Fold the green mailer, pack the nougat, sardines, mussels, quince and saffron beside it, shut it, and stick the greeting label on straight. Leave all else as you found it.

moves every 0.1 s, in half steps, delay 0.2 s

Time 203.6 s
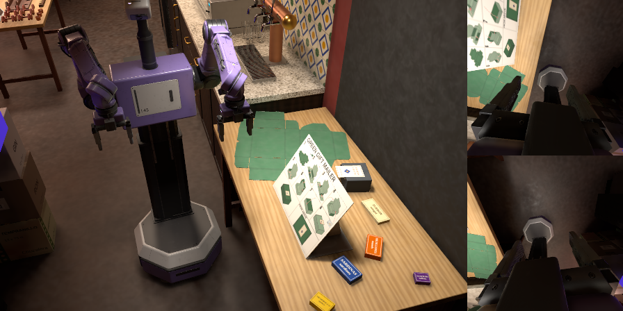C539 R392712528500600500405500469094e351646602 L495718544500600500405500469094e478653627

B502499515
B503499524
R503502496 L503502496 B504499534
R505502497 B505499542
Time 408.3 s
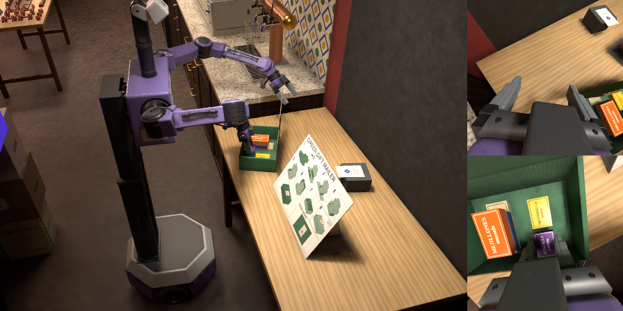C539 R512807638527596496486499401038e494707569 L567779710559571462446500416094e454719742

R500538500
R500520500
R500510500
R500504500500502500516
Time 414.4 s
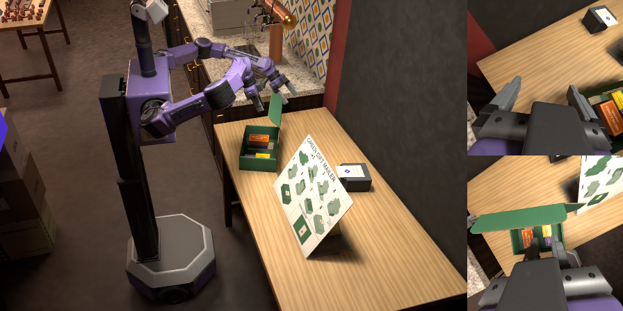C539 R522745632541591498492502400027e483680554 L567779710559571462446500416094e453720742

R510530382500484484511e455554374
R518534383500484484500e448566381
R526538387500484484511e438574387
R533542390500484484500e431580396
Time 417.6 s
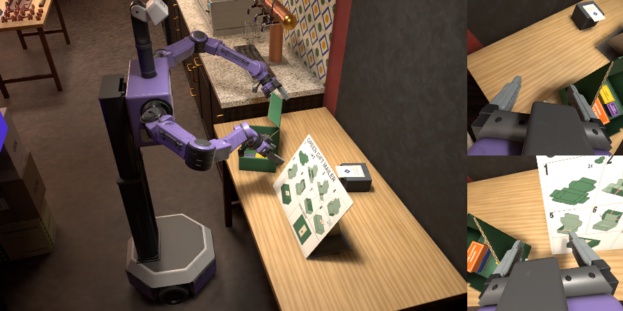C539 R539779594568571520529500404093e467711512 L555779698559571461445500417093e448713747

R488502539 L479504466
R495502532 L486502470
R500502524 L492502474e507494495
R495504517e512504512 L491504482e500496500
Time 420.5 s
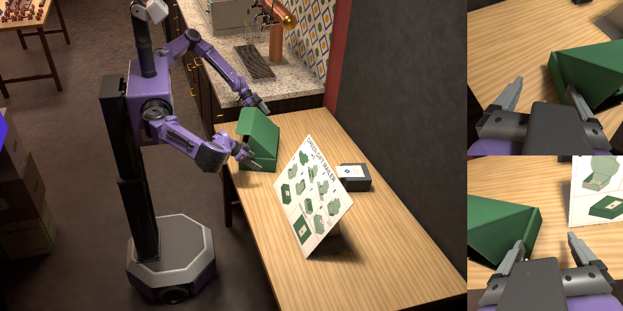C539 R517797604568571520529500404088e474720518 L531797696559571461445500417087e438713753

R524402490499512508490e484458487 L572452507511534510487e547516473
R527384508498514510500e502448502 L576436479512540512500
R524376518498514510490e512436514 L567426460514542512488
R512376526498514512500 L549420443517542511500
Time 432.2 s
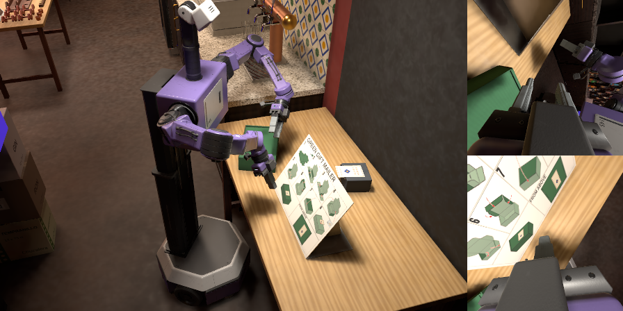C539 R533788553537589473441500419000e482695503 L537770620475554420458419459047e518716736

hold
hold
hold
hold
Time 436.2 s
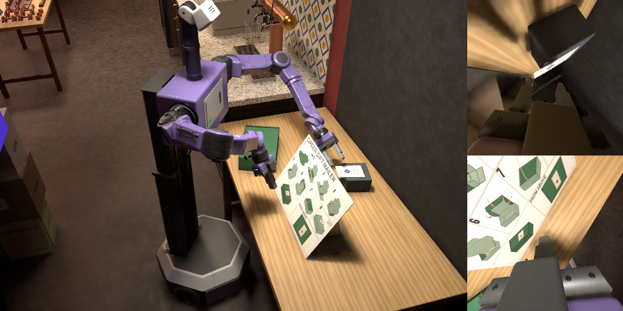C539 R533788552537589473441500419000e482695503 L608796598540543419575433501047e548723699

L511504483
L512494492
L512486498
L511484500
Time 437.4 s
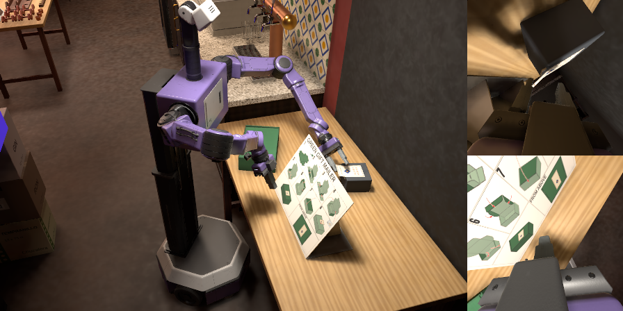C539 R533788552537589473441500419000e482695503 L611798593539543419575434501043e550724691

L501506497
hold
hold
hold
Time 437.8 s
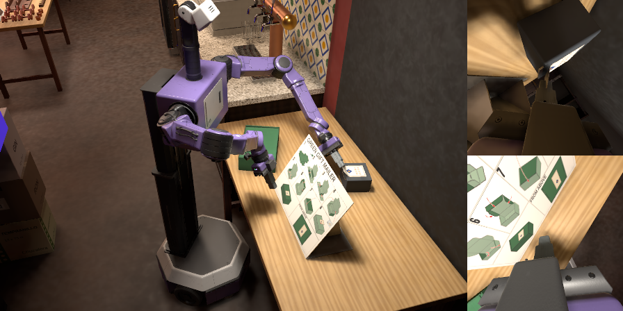C539 R533788552537589473441500419000e482695503 L612797593540543419574432501000e550724692

L499504498
L497496499
L497484499
L497468499
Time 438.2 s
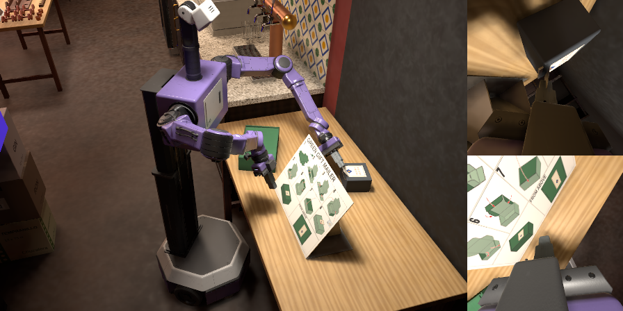C539 R533788552537589473441500419000e482695503 L612797593540543419574432501000e550724692

L497450499
L497440499
L498432501
L499430498
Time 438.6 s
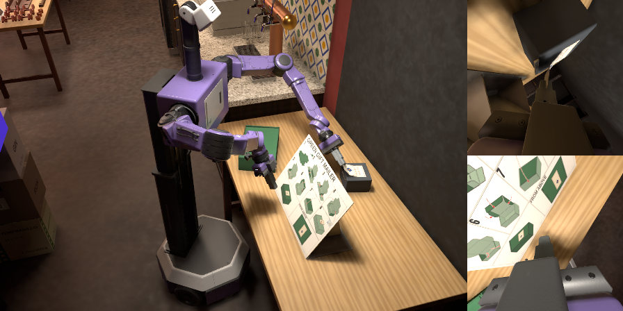C539 R533788552537589473441500419000e482695503 L612793593540543419574433501000e550721693

L499444498
L500466500
hold
hold
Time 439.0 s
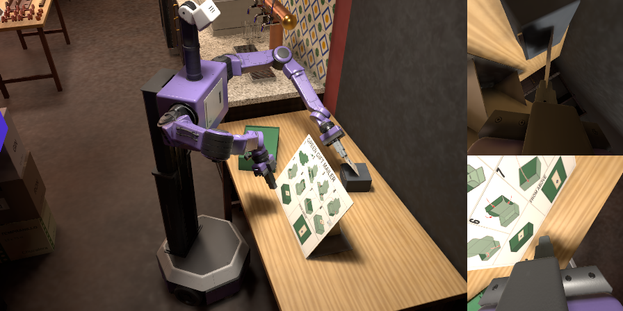C539 R533788552537589473441500419000e482695503 L612781593540543419574433501000e549714696

hold
hold
R491510505501484502500 L471482508499516498500
R482520510502468506500 L441462521499530498500
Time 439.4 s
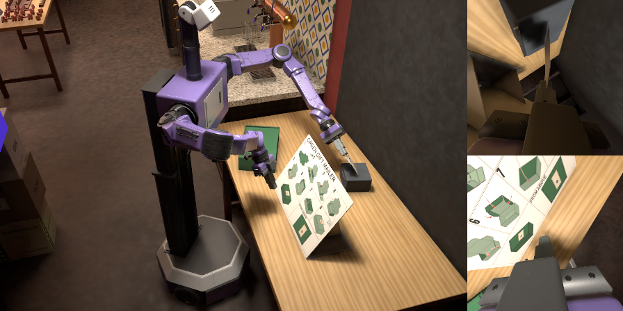C539 R533788552537589473441500419000e482695503 L612779593540543419574433501000e549712696

R473528514503458508500 L421446530500540500500
R470528512503456508500 L418450533501540502500
R471528514502454506500 L443466524501530502500
R475528513502454506500e472524476 L470486512
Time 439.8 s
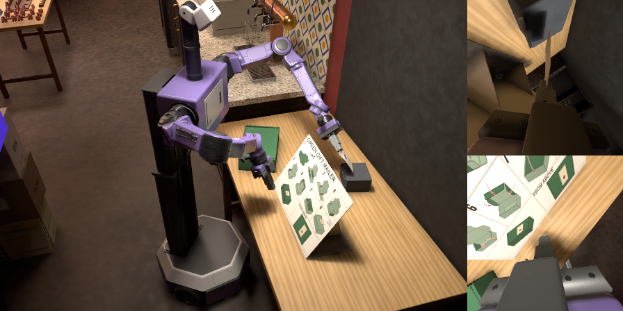C539 R531791554538590479453499412000e480696501 L605774596529542414573432491000e547701697

R475530513503454508500e473522478
R475530513503454508500e477518483
R473528514503454508500e481514488
R471528514503454508500e481516488
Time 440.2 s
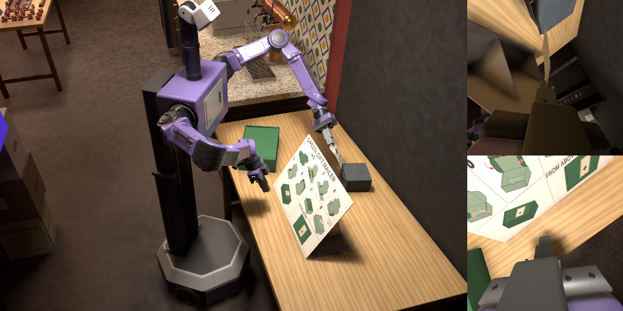C539 R526796556538592491480499402000e475700497 L597770599517542411572433482000e545694697

R469528515501456508500
R473526514502458506500
R482518509501470504500
hold
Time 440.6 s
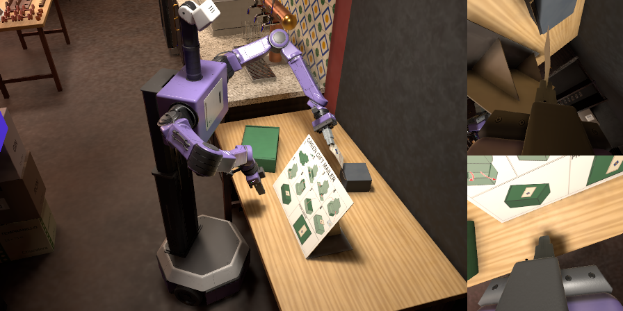C539 R521801559535594502508499400000e472703495 L597770599517543411572433482000e545694697

hold
hold
B499500501
B494500509
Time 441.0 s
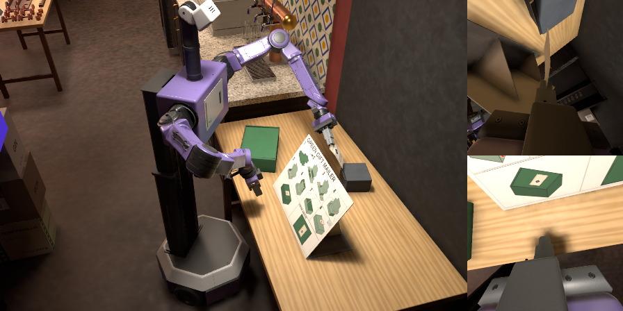C539 R519804560532594507521500402000e471703494 L597770599517543411572433482000e545694697

R498500501 B483500524
R497498503 L497498505 B470499540
R494496508 L493494511 B459499549
B453498556
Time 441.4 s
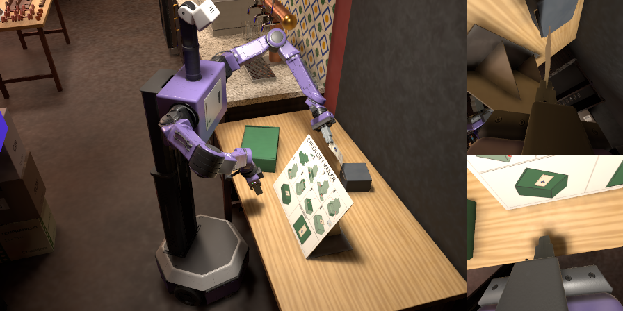C539 R519804563532594509525501403000e474703496 L596771605521543412573433485000e539694702

L493494504 B451498561
R500500498 B452498561
B458499553
B467500543
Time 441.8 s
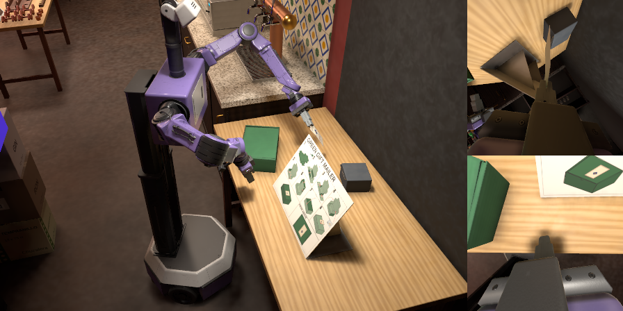C539 R509804583530594514542500409000e478703508 L577770639536542417574433498000e505694723

L504502496 B478501528
R504502496 B490501512
L508504492
hold
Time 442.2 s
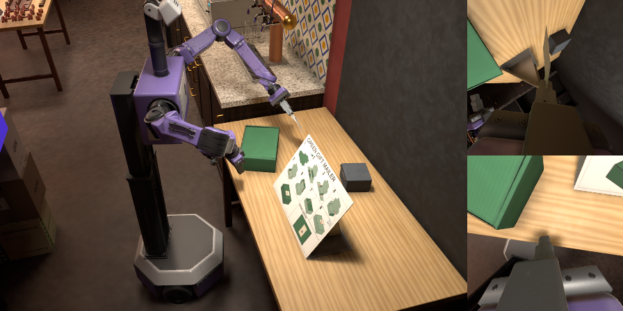C539 R499803596528594518554500416000e479703518 L559769660547542423573433508000e477694734

hold
hold
hold
hold
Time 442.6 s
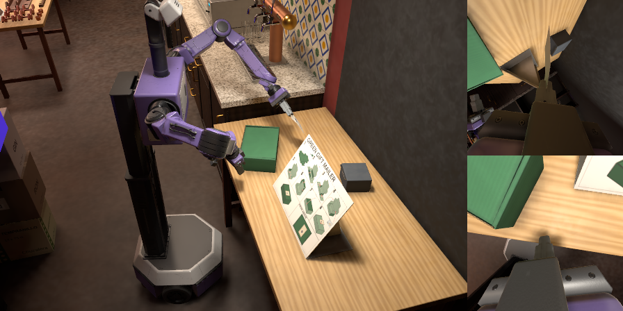C539 R500804595528594518554500416000e478703517 L561770659547543423574433508000e477694733

hold
hold
hold
hold
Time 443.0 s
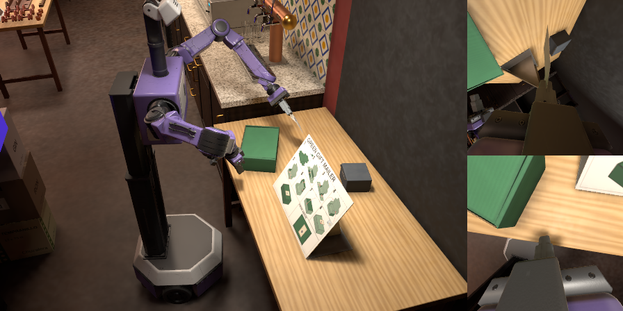C539 R500804596528594518554500416000e478703518 L560770660547543423574433508000e477694734

hold
R518486518500484502500 L466506487500508500500 B500500500
R537474539500468506500 L432510477500514500500
R553464555498456508500 L405510472500520500500
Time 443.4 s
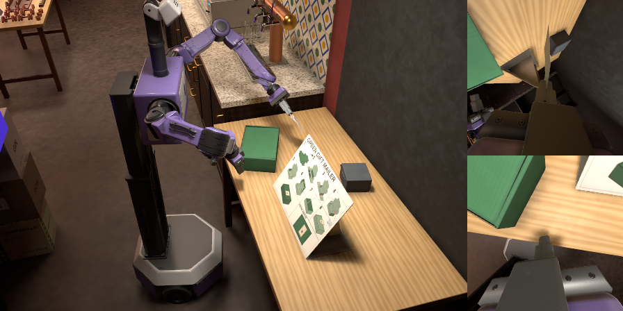C539 R500804596528594518554500416000e478703518 L560770660547543423574433508000e477694734

R555460559498454508500 L397506476500520500500
R555460559500454506500e523474545 L394504478500522500500
R555460557500454506500e521490536 L395504476500522500500
R557464555500454508500e523504533 L397508472500522502500
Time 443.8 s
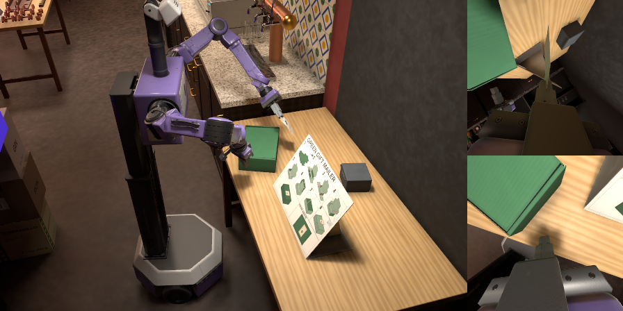C539 R507799604519596522571502430000e483696525 L546771656540543419574433501000e473693738

R559466553500454508500e527516537 L403514472500520502500
R561470553500454508500e529526539 L432512481
R561472553500454508500 L466508491500508500500
R561472551500454508500
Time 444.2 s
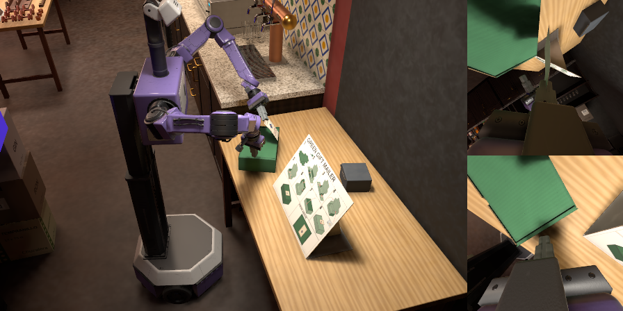C539 R517792613508596525588505452000e487696532 L528773651529543415574433492000e468692742

R557472547500456506500
R539480533500468504500
hold
hold
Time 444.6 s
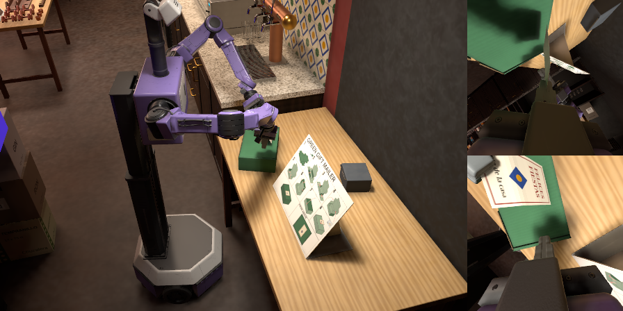C539 R528787623496597525597510479000e493701541 L524774650526543414573433489000e467692742

R500498498
hold
hold
hold
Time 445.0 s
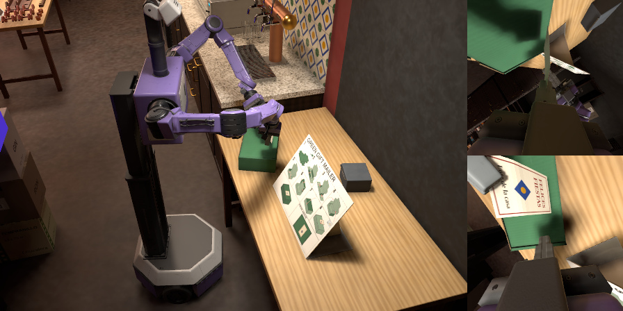C539 R530786625493597525598511486000e494702544 L524774650526543414573433489000e468692742

hold
R500500500
hold
hold
L496518502502496500500
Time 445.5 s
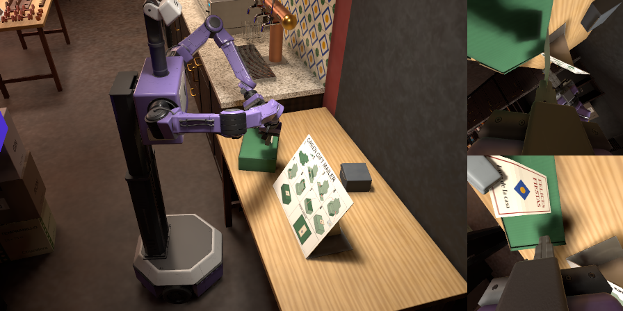C539 R531786625494597525598510486000e494702544 L524774650526543414573433489000e468692742

L490534504504494500500
L474544505
R500502504 L462542507504498500500
R501510526 L456542507
R501518554 L460542507
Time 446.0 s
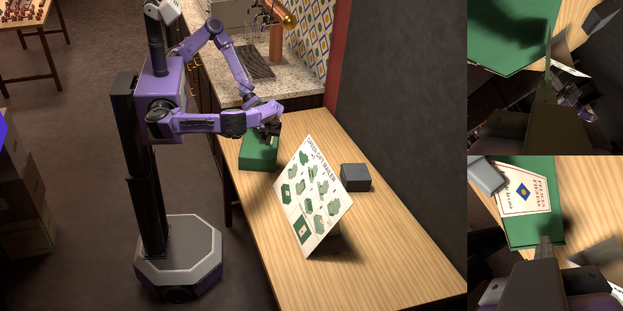C539 R531786625494597525598510486000e494702544 L522778651528544415574433490000e467696744

R502524574e521522566 L468546505
R502526582e518526570 L476546505
R504528580e515530568 L484544504
R504528578 L488538502
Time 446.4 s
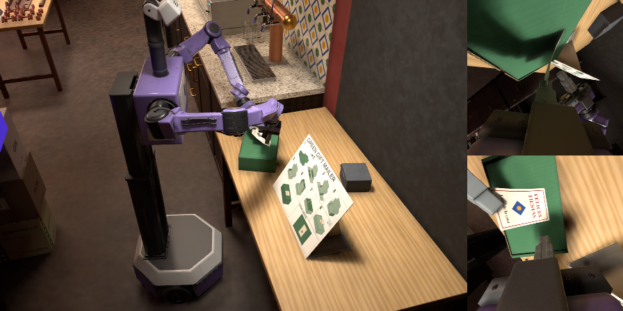C539 R531788632493597525598510486000e496704551 L515786652528545416574433489000e464703748

R504534574 L492528500
R504536570 L494520500
R503528548
hold
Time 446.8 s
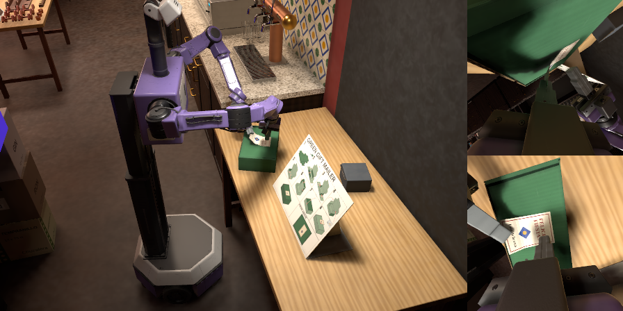C539 R532793646493597525598511486000e498709564 L512793652528545415574433489000e465709749

hold
hold
hold
hold
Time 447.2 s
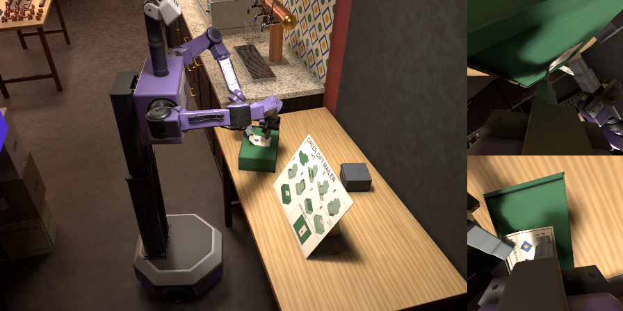C539 R532797652493597525598511486000e498712570 L512794652528545415574433489000e465710749

R502508500
R502516500
R500522500
R500520500
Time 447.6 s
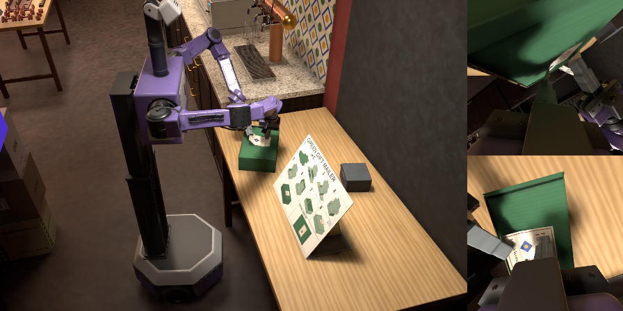C539 R532797652494597525598510486000e498712570 L512794652528545415574433489000e465710749

R500516500
R500512500 L500500500500500500515
R500508500
hold
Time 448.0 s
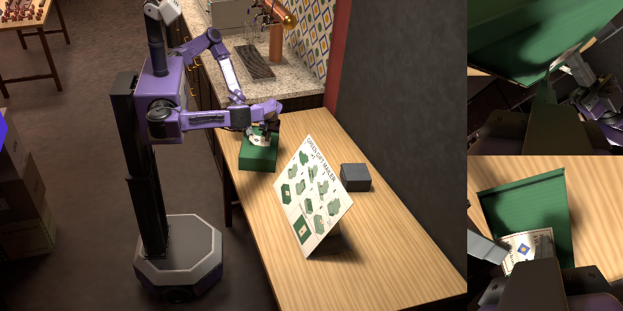C539 R532801652493597525598510486000e498714571 L512794652528545416574433489000e465710749

hold
L500498506
L491478536
L482456572e452432519
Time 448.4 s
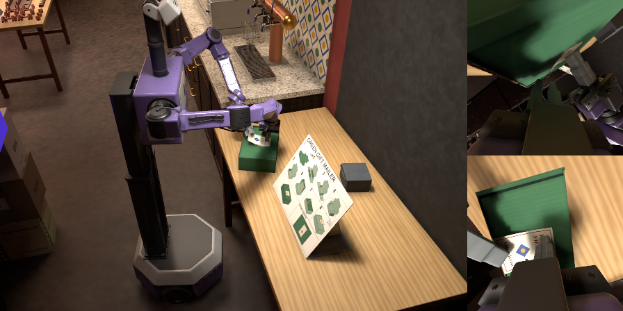C539 R532801652494597525598510486000e498714571 L512794652529545416574433489015e465710749

L484436598e436408519
R498506500 L494430604e438402507
R494496500 L506428604e444404497
R484484502 L510426604e450410487
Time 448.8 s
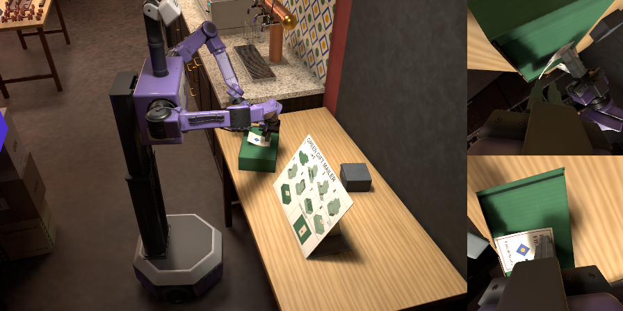C539 R532801652494597525598510486000e498714571 L510788662529545416574433489015e458701752

R464482505e500482486 L510424604e450418483
R448486507 L508428598e456430481
R448502507 L505450568e472456485
R466512503 L503476534500500500539e488480492
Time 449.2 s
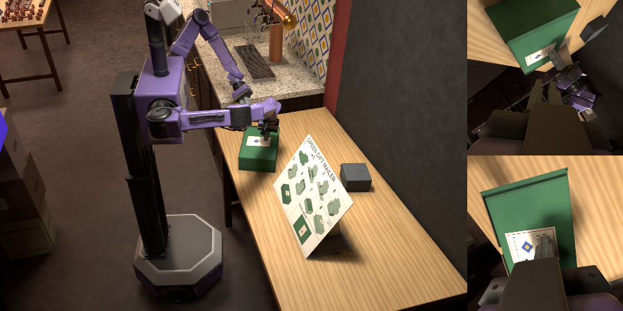C539 R530799653494597525598510485000e498712570 L511775681529545416574433489015e448684751

R486520502 Le498496498
R496520502 L502500502498500500540
R500514500 L500500500500502500539
hold
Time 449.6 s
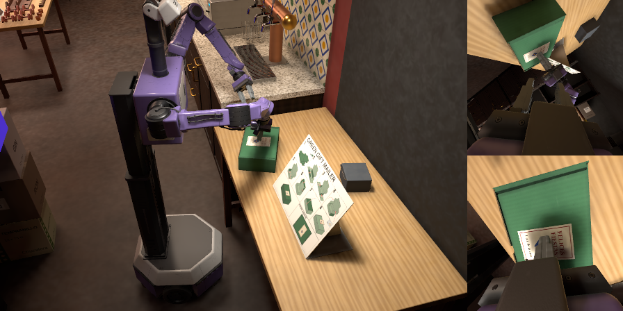C539 R523800654494597525598510485000e498711569 L511769690529545416574433489054e444679749

L500500500500500500500
R498506500
R494496500
R486484502
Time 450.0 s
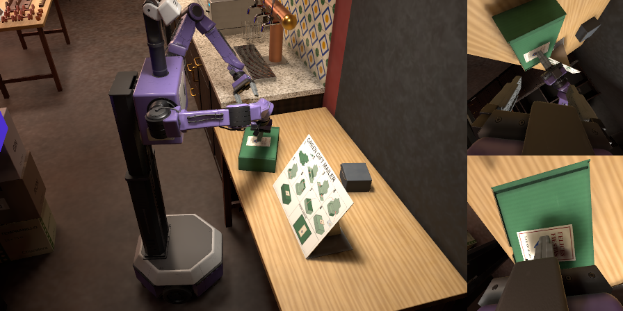C539 R523801654494597525598510485000e498712569 L511769690528545415574433489093e444679749

R466482505
R450488507
R450504505
R466512503
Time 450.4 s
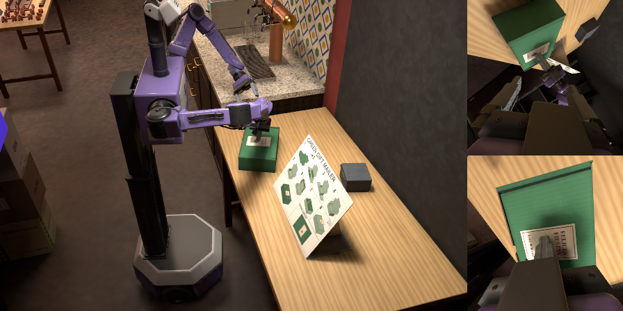C539 R521799654494597525598510486000e498709569 L512769690529545415574433490093e444679749

R484518502
R494520502 L502500500
R498514500
hold
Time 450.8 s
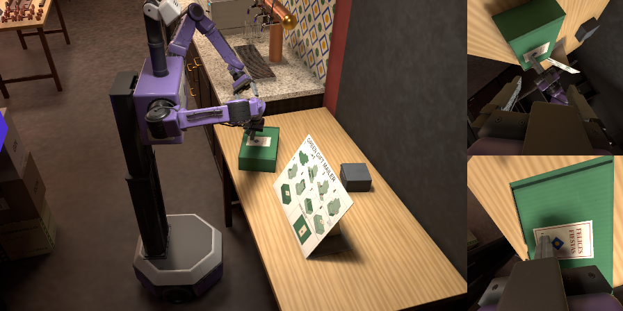C539 R514801655494597525598510485000e498707570 L511769690529545415574433490093e444679749

hold
hold
hold
hold
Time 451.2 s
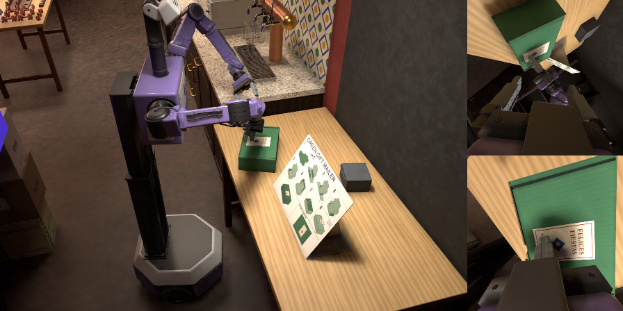C539 R514801655494597525598510485000e498708570 L511769690529545415574433489093e444679749

L502500498
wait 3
R498474486500500502510e499486476 L502474508
R499442468500500502524e495464454 L502450520
R501424440e492452428 L499450544e485454474
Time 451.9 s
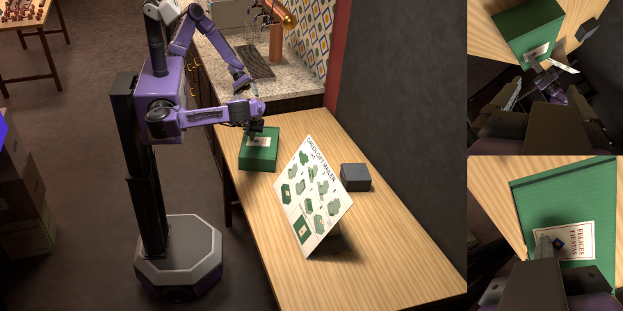C539 R514801655494597525598510485000e498708570 L511769689529545415574433489093e444679749

R502430414500500500517e486452412 L495470560e503464472
R502442400e478460399 L497490550e512478480
R504448396500500500518e472464397 L501498528
R504450396e466472399 L502502508
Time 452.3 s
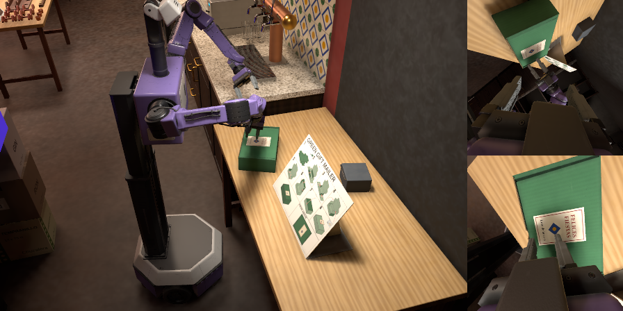C539 R514791646494597525598510485041e497701560 L511761696529545416574433489093e442672745

R502450396500500500517
R500450394
R500450394500498502518
R500450392e442490409
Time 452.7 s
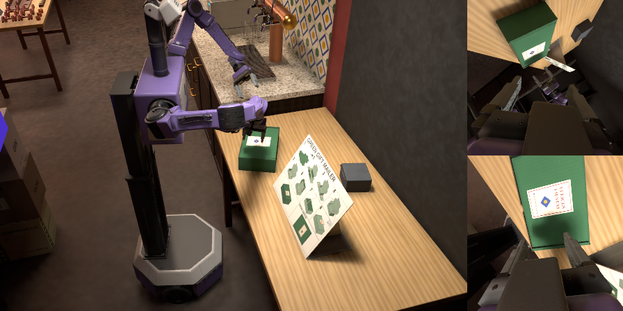C539 R515782628494596526598510485076e491695541 L512761700529545415574433490093e443671744

R502454400e442496417
R502468430e457498443
R501484466498500500500e479498474
hold
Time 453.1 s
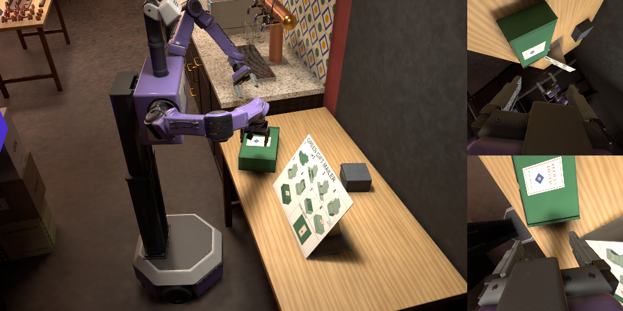C539 R515773609494596526598510486094e481693525 L511761700529545415574433490093e443671744

R500498500
hold
hold
hold
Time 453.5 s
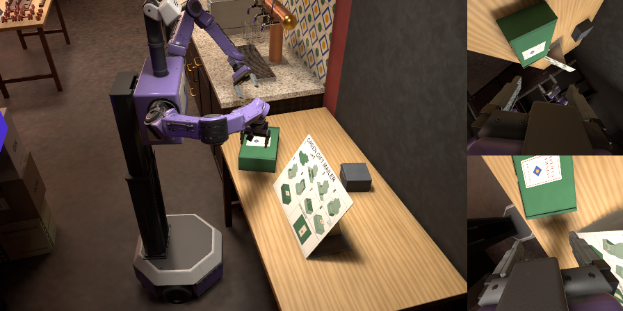C539 R515771605494596526598510486094e478693522 L511761700529545415574433490093e443671744

R500500496
L498498498
hold
hold
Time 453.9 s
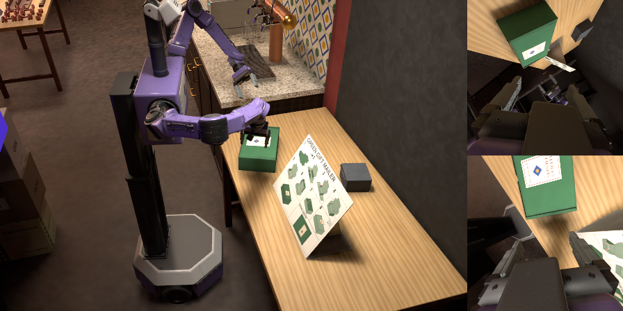C539 R515771605494597525598510486094e478693522 L511761699529545415574433489093e443671744

L500500500
hold
hold
hold
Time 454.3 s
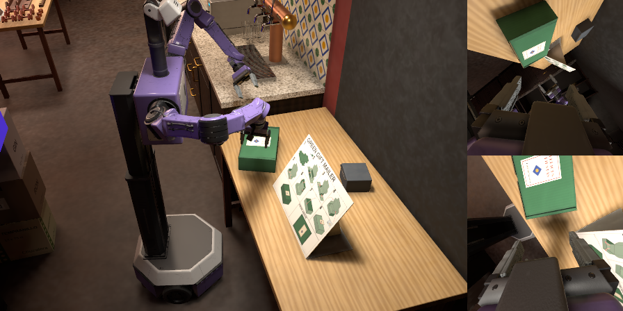C539 R515771605494597525598510486094e478693521 L511761699529545415574433489093e442671744

hold
hold
hold
hold
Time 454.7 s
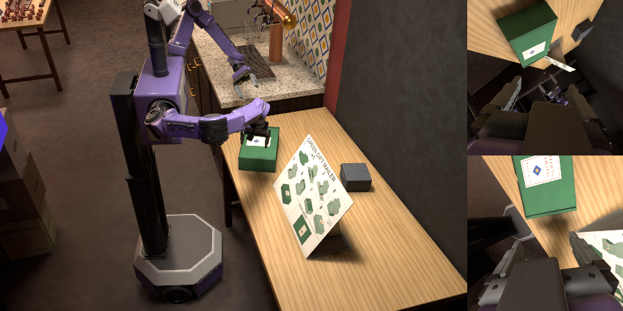C539 R515771605494597525598510486094e478693521 L511761699529545415574433489093e443671744

done
